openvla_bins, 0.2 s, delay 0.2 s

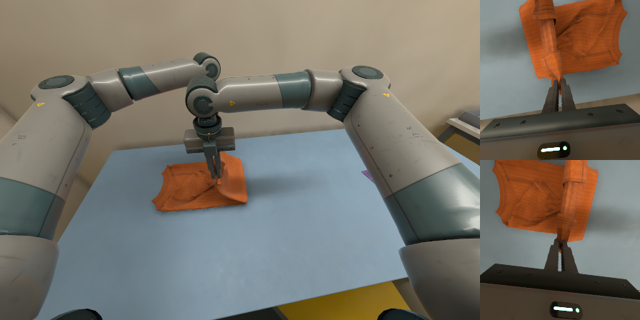R -79 46 530, 0 70 71, 99 -7 7, 7. L -104 -105 679, 0 70 71, -99 7 -7, 7. Base. Head 0 45. Camera 1419, 0 -70 -71

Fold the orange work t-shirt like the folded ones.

128 128 128 128 128 128 13 128 128 128 128 128 128 13 126 146 128 128 128
